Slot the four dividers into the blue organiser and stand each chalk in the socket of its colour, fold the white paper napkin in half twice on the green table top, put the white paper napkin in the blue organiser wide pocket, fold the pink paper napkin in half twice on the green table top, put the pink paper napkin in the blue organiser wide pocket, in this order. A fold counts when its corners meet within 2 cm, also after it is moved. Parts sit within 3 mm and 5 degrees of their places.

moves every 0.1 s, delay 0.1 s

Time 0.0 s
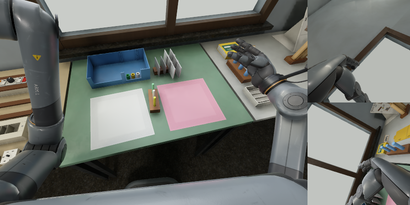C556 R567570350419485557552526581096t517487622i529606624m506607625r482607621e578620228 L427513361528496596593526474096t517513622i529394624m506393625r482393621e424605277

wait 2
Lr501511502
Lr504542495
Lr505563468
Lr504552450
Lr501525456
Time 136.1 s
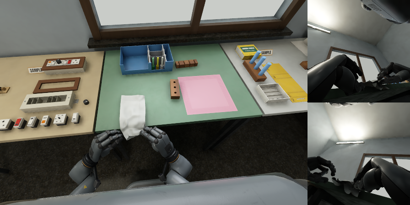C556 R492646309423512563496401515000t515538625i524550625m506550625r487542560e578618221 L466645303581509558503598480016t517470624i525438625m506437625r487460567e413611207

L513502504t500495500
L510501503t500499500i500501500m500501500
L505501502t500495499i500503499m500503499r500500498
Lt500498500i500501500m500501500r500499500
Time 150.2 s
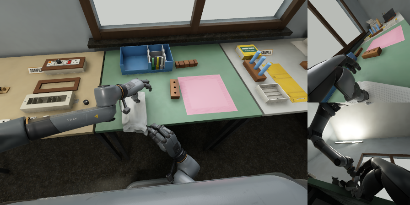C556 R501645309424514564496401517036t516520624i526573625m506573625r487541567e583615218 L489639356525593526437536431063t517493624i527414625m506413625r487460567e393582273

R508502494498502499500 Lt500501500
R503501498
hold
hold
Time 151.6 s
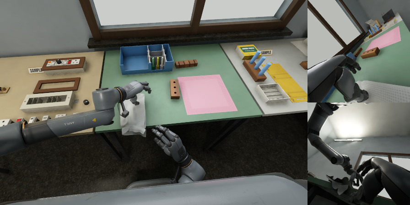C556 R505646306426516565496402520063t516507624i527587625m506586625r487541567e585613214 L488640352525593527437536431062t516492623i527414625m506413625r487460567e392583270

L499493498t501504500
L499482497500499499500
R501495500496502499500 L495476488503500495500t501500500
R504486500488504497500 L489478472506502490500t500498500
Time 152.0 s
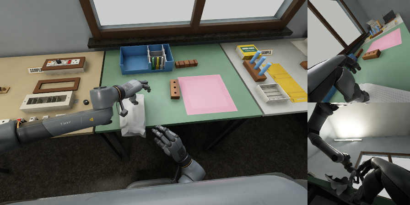C556 R505646306426517565496402520063t516507624i527587625m506586625r487541567e585613214 L487634351526593527438538431066t517496623i527414625m506413625r487460567e390581270

R504478502482505494500 L485484460508504486500
R503473506479505490500 L483489454509505483500
R500473512478503486500 L483493453508506482500
R494477521480499481500 L482497452507505481500
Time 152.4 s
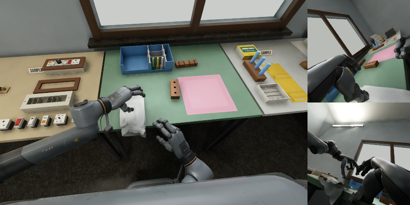C556 R507637308434542562487412546063t516507624i527587625m506587625r487541567e586605203 L482627335546581535445558440064t517494623i527414625m506413625r487460567e385588247

R488482527483495477500 L482502451507503481500e521522417
R485486530485492475500 L481509450507500480500
R483488531486490475500 L481514450506497480500
R482490530486488476500e517524586 L482517450506492480500
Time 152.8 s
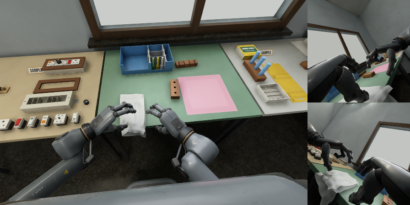C556 R502631319450575543456435563064t516507624i527587625m506587625r487541567e587609208 L475627314568561541462577448064t517494623i527414625m506413625r487460567e393596212

R481492528485485478500e517513601 L485520453508489481500
R480495525484482481500e513499606 L489525459512486483500
R480498522483480483500e505487601 L495528469515485487500
R480500520482479486500e495480591 L501528483517485492500
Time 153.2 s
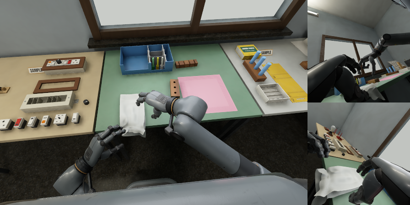C556 R494628330469594515427467560064t516507624i527587625m506587625r487541567e593614249 L470635297571535561492590457064t517494623i527414625m506413625r487460567e412599187

R479500518482478489500e486477579 L506525495517486497500
R479501516482477491500e476477567 L507521500514488500500
R479502514481477493500 L505515500509491501500
R479503512481478494500 L502507500504496500500
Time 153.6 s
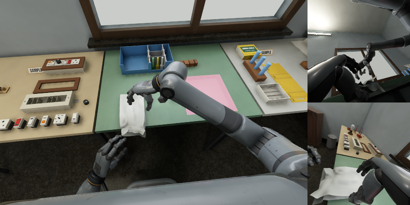C556 R486628336486597481407494537064t516507624i527587625m506587625r487541567e587605283 L471644295559516579502598478064t517494623i527414625m506413625r487460567e429607186

R479504510482479495500 L501502500501499500500
R481503509484481496500 L500500500
R485503507487485496500
R489503505490488497500
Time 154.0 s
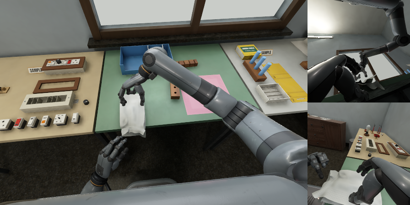C556 R479629339503589455401507508064t516507624i527587625m506587625r487541567e570596301 L471645295557515581503598480064t517494623i527414625m506413625r487460567e432608187

R492502503493492498500
hold
R499500501
R501500500500500500500
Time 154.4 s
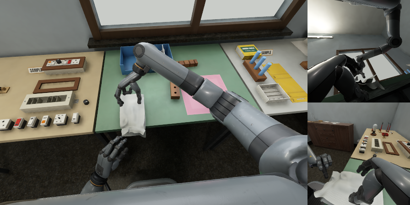C556 R476630340510585448401510497064t516507624i527587625m506587625r487541567e559591307 L471645295557515581503598480064t517494623i527414625m506413625r487460567e432608187

hold
hold
R499507500500501500500 L501500512t500495500i500503500m500505500
R499515499500502500500 L503501524500501500500t500489500i499509500m500510500
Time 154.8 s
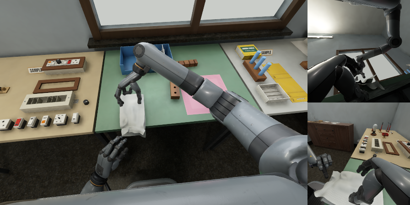C556 R476630340510585448401510497064t516507624i527587625m506587625r487541567e559591307 L471645295557515581503598480064t517494623i527414625m506413625r487460567e432608187

R499519499 L504501529t500488500i499510500m500512500
R500518500 L504501528500501500500t500489500i499511500m500512500
R500515500 L503501524500501500500t500490500i499512500m500512500
R500512500 L502500518t500491500i499513500m500512500
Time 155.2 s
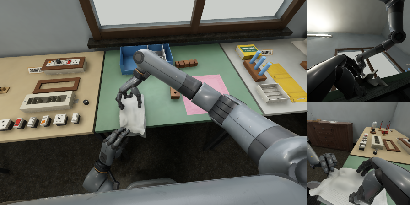C556 R476638340509585448401510499064t516507624i527587625m506587625r487541567e558593305 L473645307558515580502598480038t517481624i526425625m506427625r487460567e432613195

R500509500 L501499510t500491500i499514500m500512500
R500508500 Lt500490500i499507500m500506500
R500505500 L500498500t500490500i499507499m500506500
R500505500 L500498499t500498499m500503499
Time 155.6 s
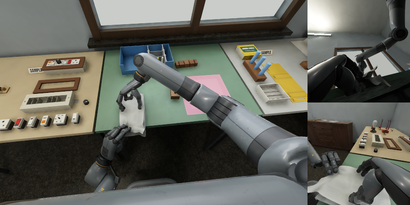C556 R475641340509585448400510499063t516507624i527587625m506586624r487541567e557594305 L473645311558515580502598480014t517470624i525439625m506439625r487460567e432615199

R501505500m500502501 L500499500t500497499i499507499m500505499r500500497
Rm500503501 L500499501t500497500i500501500m500501500r500499500
L500498501t500497500i500501500m500501500r500500499
Rm500504501 Lt500496499i500500499m500502499r500500498
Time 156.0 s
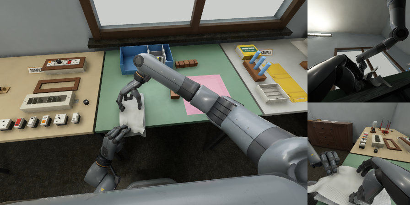C556 R475641340508585448400509499063t516506624i527587625m506585624r487541567e557594305 L473644311558515580502598480005t517465623i524444624m506443624r487460566e432615199

L500499500t500496499i500502499m500503499r500500497
Rm500505501 Lr500500497
L500500501r500500497
Rm500505502
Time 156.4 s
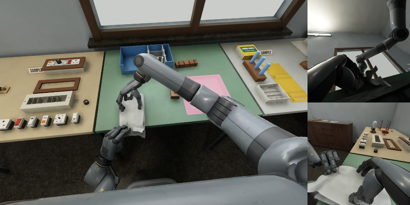C556 R475641340508585448400509499063t516506624i527587625m506585624r487541567e557594305 L473644311558515580502598480000t517462623i524445624m506445624r487460562e432615199

Rm500506502 Lr500499498
hold
Lt500501500r500499500
Rm500506502 Lm500499500r500500501
Rm500507502 Lr500500502
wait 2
Lt500499500m500501500
Rm500508501 Lr500500499
hold
L499499501
L499498501499500500500
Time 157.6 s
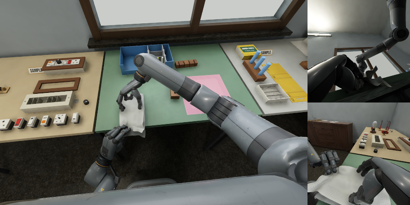C556 R475641340508585448400509499063t516506624i527587625m506586625r487541567e557594305 L473644311558515580502598480000t517462623i524445624m506445624r487459561e431615199

Rm500509501 L500495501495500500500
L500490501491500499500
L499483502486500498500
L499478504483500498500
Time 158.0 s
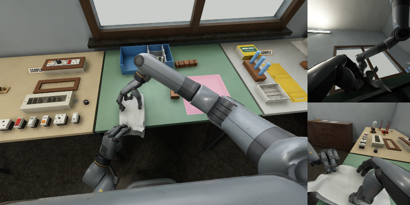C556 R475641340508585448400509499064t516506624i527587625m506586624r487541567e557594305 L473641311559520579503596474000t517462623i524445624m506445624r487459561e431613196

Rm500509501 L499476507481500498500
L498476510480500498500
L498478512479500498500
Rm500510501 L498480514479500498500
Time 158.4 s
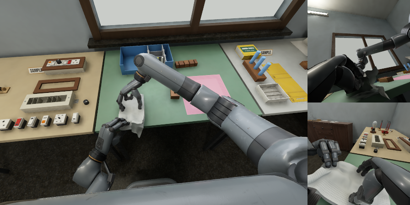C556 R475641340508585448400509499064t516506624i527587625m506586624r487541567e557594305 L473632313560539570505586448000t517462623i524445624m506445624r487459561e427607189

L498482515480500498500
L497483517480499498500
L497485518480499498500
L498488519480500499500
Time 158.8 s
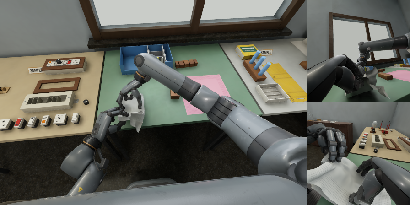C556 R476641340508585448400509499064t516506624i527587625m506587624r487541567e557594305 L473625319561556555508566425000t517462623i524445624m506445624r487459561e419606191

L498490518480500499500
L497492518480500498500
Rm500510501 L497494516482500498500
L498496514485500499500
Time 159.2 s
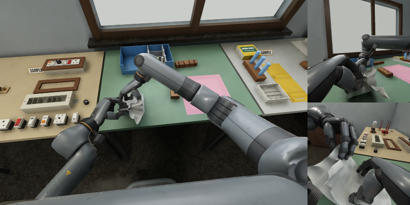C556 R476641340508585448400509499064t516506624i527587625m506587624r487541567e557594305 L472620325563568536509540409000t517462623i524445624m506445624r487459561e405606206

L499498512488500500500
L499499509490500500500
L498499506
Rm500511501
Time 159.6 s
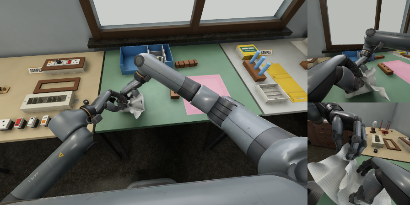C556 R476641340508585448400509499064t516506624i527587625m506587624r487541567e557594305 L472620329564573522509522403000t517462623i524445624m506445624r487459561e398604218

L499501501500500500500
hold
hold
hold
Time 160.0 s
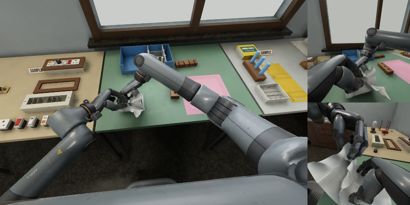C556 R476641340508585448400509499064t516506624i527587625m506587624r487541567e557594305 L472619330564574521509521403000t517462623i524445624m506445624r487459561e397604219

L499501501
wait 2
R505495509 L499501503498500499500
R514486518 L499501504496500499500
R529482520m500504500 L499501505495500500500
R544485515t501504500i500498500m500494499r500500498 L500500504496500500500
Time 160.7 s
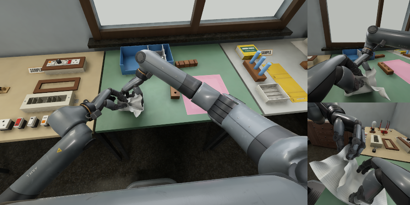C556 R479638344509585448400510499069t516506624i527587625m506597625r487541567e558592306 L472620330565574519509518402000t517462623i524445624m506445624r487459561e397604220

R552487511t501500500i500501500m500500499r500499500 L501499502496500500500
R552488510501501500500m500496499 L500499503495500500500
R549488509504506498500t500498500i500501500m500495500r500500501 L499501505493500499500
R546488507507512495500m500495500 L499502508491500499500
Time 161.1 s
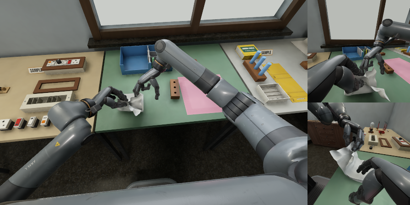C556 R498632349508585449400510500067t517507624i527587625m506595624r487540567e570591305 L471620331565575514509511401000t517462623i524445624m506445624r487459561e395603225

R537489503510518494500m500495500 L499502511487500499500e491491528
R527490500513521493500t500504500i500498500m500499500r500500499 L499503513483500499500
R520491499514522493500t499500500i500499500m500498500r500500499 L498504514481500499500
R515491499514522493500t500499500i500501500r500499500 L498506514481500498500
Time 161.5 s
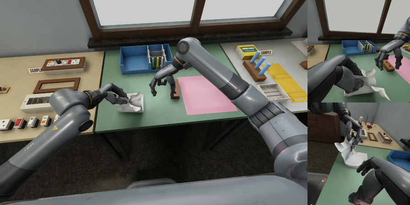C556 R515628352505592460405516526064t517507624i527587625m506589624r487540567e589592297 L471621335566575500509492401000t517462623i524445624m506446624r487459561e392600236

R513492498513522493500t500498500i500501500r500500501 L498507515481500498500
R511492498513521493500m500499500 L499508514481500498500
R509493498512518494500 L499508514481500499500
R507495498510515495500 L499509513481500499500
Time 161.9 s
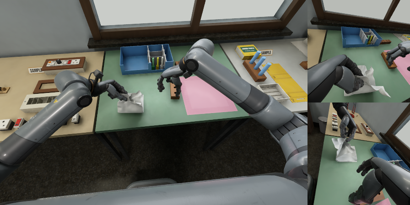C556 R521624352505598479420517558064t517507624i527587625m506588625r487540567e600592287 L470624341568570479508464407000t517462623i524445624m506446624r487459561e392597251

R506497498508513496500 L498510513481500499500
R505497499506510497500 L499511513481500498500
R503498500503505498500 L499511512481500498500
L499510511482500499500
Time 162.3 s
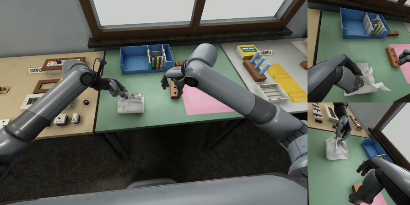C556 R524622352508599490434512574064t517507624i527587625m506587625r487540567e603593282 L470628345570559460507439421000t517462623i524445624m506446624r487459561e396595264

L499508510484500499500
R500500499500500500500 L499507508487500499500
R500500499 L499506506490500500500
L500504504492500500500
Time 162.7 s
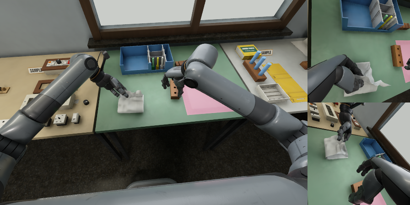C556 R524622352508599491435512575064t517507624i527587625m506587625r487540567e603593282 L469632349571546447505422438000t517462623i524445624m506446624r487459561e402593274

L500502502
L500501500499500500500
hold
hold
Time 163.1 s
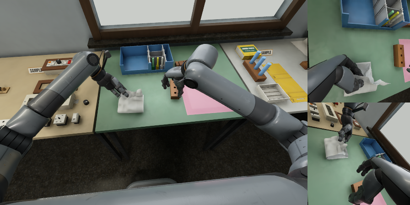C556 R524622352508599491435512575064t517507624i527587625m506587625r487540567e603593282 L469633350571542444505417444000t517462623i524445624m506446624r487459561e405593277

hold
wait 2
L501500499
hold
hold
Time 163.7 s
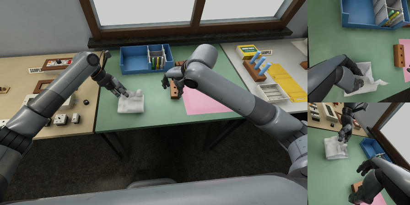C556 R524622352508599491435512575064t517507624i527587625m506587625r487540567e603593282 L469633350571543444505417444000t517462623i524445624m506446624r487459561e404593277

L500499500
hold
L500500500t500502500i500497501m500497501
L500501500t500514501i501485502m500485502r500501502
L500501501t500527502i502473502m500477502r500501505
L500501501t500528501i503472500m500476500r500501505
L500501501m500480499
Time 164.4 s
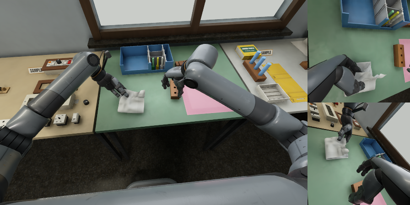C556 R524622352508599491435512575064t517507624i527587625m506587625r487540567e603593282 L469633350571543444505417444025t517474624i525432626m506433626r487460563e405593277

L500502500
L500502500
hold
L500501501
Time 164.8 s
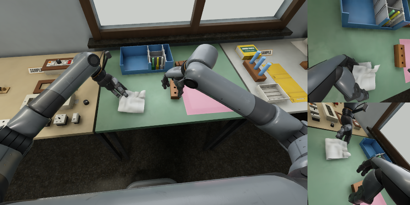C556 R524622352508599491435512575064t517507624i527587625m506587625r487540567e603593282 L469634350571543444505417444063t517493624i527413625m506413625r487460566e405593277

L500501501
L493496505
L481488513
L474482515507503502500
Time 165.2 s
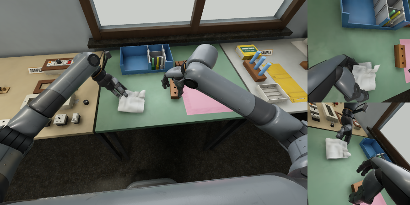C556 R524622352508599491435512575064t517507624i527587625m506587625r487540567e603593282 L468633351571543444505417444064t517493624i527413625m506413624r487460566e405593278

L476483507517508504500
L482487498523511506500
L487491492525512507500
L490492490526513507500
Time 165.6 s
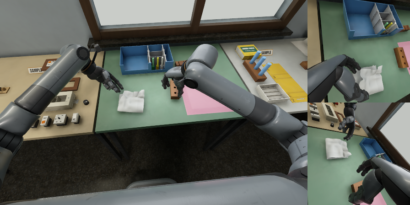C556 R524622352508599491435512575064t517507624i527587625m506587625r487540567e603593282 L458628355563557447503431428064t517493624i527413625m506413624r487460566e400589275

L492494489526512506500
L492495489525512506500
L492495488525512507500
L491495488525512507500
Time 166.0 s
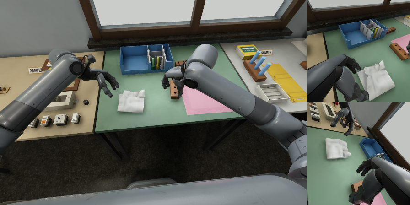C556 R524622352508599491435512575064t517507624i527587625m506587625r487540567e603593282 L454626351547580464493463407064t517493624i527413625m506413624r487460566e392590263

R500500500 L491496488525512506500
L491496488525512506500
L491496488525512507500
L491496488525512507500
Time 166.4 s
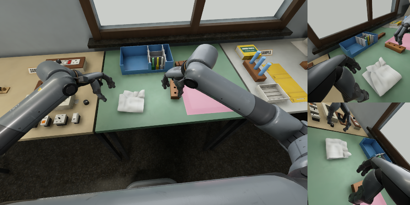C556 R524622352508599491435512575064t517507624i527587625m506587625r487540567e603593282 L450624347534593490477498403064t517493624i527413625m506413624r487460566e386589248

L491497488525512506500
L492498489523511505500
L493499491519509505500
L494499493515507504500
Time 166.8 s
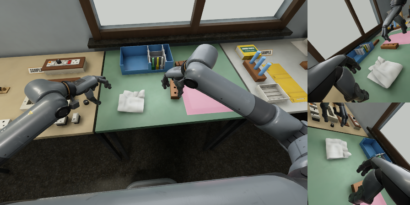C556 R524622352508599491435512575064t517507624i527587625m506587625r487540567e603593282 L446622343527594520459529413064t517493624i527413625m506413624r487460566e383587233

L495500494512506503500
L496500496508504502500
L499500498504502501500
hold
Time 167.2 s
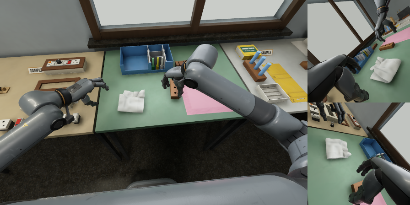C556 R524622352508599491435512575064t517507624i527587625m506587625r487540567e603593282 L444622341524591535450542424064t517493624i527413625m506413624r487460566e381584226

hold
hold
R499499493505496504500t500505500i499495500m500494500 L503501501498493500500
R497498484510492509500t500511500i499489500m500489500e517502473 L505501501497486500500
